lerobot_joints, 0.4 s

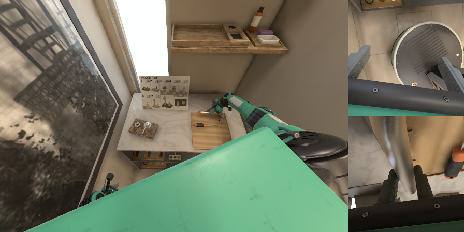R joints 33 43 -39 32 102 -65 -106, 586 -544 797, 23 52 -82, -91 40 0, 26. L joints -32 -4 6 121 22 -80 130, 279 199 830, 18 -35 -92, -66 -74 15, 110. Torso joints 842. Base. Head -23 54. Camera 120 -31 1622, 54 -22 -81, -39 -92 0
{"right_j1.pos": 33.0, "right_j2.pos": 42.9, "right_j3.pos": -38.6, "right_j4.pos": 32.3, "right_j5.pos": 102.3, "right_j6.pos": -65.5, "right_j7.pos": -106.2, "right_grip.pos": 24, "left_j1.pos": -32.3, "left_j2.pos": -4.0, "left_j3.pos": 6.5, "left_j4.pos": 120.6, "left_j5.pos": 22.3, "left_j6.pos": -80.4, "left_j7.pos": 129.8, "left_grip.pos": 100, "t1.pos": 841.5, "forward.pos": 0.0, "left.pos": 0.0, "turn_left.pos": 0.0, "pan.pos": -22.7, "tilt.pos": 54.4}

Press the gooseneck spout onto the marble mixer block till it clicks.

{"right_j1.pos": 31.1, "right_j2.pos": 46.5, "right_j3.pos": -38.6, "right_j4.pos": 40.1, "right_j5.pos": 102.4, "right_j6.pos": -65.4, "right_j7.pos": -101.2, "right_grip.pos": 14, "left_j1.pos": -32.3, "left_j2.pos": -3.9, "left_j3.pos": 6.5, "left_j4.pos": 120.7, "left_j5.pos": 22.3, "left_j6.pos": -80.5, "left_j7.pos": 129.9, "left_grip.pos": 100, "t1.pos": 841.2, "forward.pos": 0.1, "left.pos": 0.0, "turn_left.pos": 0.0, "pan.pos": -22.6, "tilt.pos": 54.4}
